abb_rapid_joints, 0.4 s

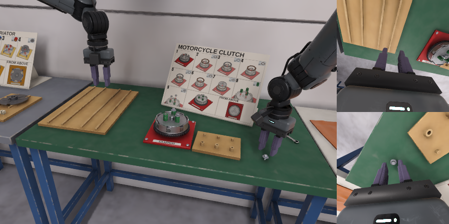R joints -40 35 -9 88 -24 -37 84, 88 -389 48, 0 0 -100, 62 78 0, 30. L joints 7 51 -65 115 -53 -57 -54, 181 212 177, 0 0 -100, 8 -100 0, 32. Torso joints 757. Base. Camera -579 -187 488, 87 17 -46, 20 -98 3
T_ROB_R: MoveAbsJ [-40.3,34.7,-9.1,87.9,-23.9,-36.9,84.2], vmax, fine, tool0;
T_ROB_R: g_MoveTo 29.8;
T_ROB_L: MoveAbsJ [7.2,50.9,-64.9,114.5,-53.1,-56.9,-54.5], vmax, fine, tool0;
T_ROB_L: g_MoveTo 31.8;
Set_torso [756.6];
Set_base [0.0,0.0,0.0];

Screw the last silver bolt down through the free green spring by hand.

T_ROB_R: MoveAbsJ [-38.3,33.7,-10.2,84.7,-23.0,-35.9,82.9], vmax, fine, tool0;
T_ROB_R: g_MoveTo 14.8;
Set_base [-0.1,0.0,0.0];
